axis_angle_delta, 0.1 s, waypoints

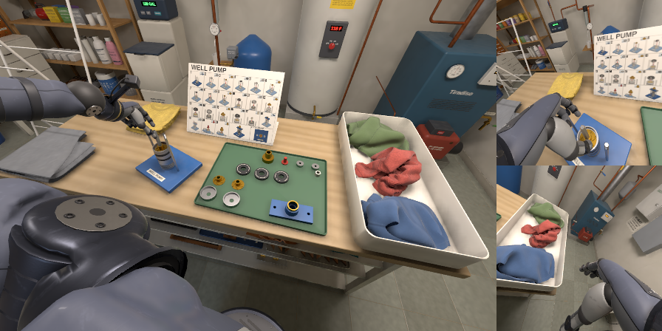R 516 -325 273, 0 0 -100, 100 0 0, 96, tips 15 -12 123, 21 106 124, 4 106 125, -13 107 122, -28 104 102. L 355 610 196, 32 -20 -93, -52 -85 0, 32, tips 15 -14 125, 15 -79 126, 6 -44 67, -10 -42 59, -22 -40 54. Base. Head 36 47. Camera 115 47 585, 55 40 -73, 59 -81 0

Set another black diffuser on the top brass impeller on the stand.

right position: -0.1 -0.1 0.0
left position: 0.6 -0.7 3.0; rotation: -0.78 -0.33 -0.52 0.2; gripper: 4.6; thumb: 0.0 1.0 0.0; index: 0.0 -1.0 -0.1; middle: 0.0 0.1 0.5; ring: 0.0 0.1 0.4; little: 0.1 0.1 0.4
base: 0.0 0.0 -0.1
head: -0.1 0.0
